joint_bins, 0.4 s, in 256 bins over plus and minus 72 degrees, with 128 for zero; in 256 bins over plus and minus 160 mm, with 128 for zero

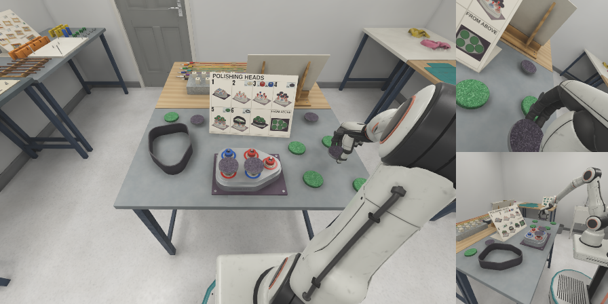R joints 41 17 110 35 27 -68, 568 -338 86, 1 0 -100, 97 -25 1, 69, tips 21 20 177, 34 110 178, 9 110 177, -14 58 85, -30 57 76. Torso joints 528. Base. Camera 20 153 713, 66 -2 -75, -3 -100 0

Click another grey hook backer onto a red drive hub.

114 107 147 111 121 161 101 128 128 128 128 129 128 128 128 128 128 128 127 128 129 126 128 128 128 128
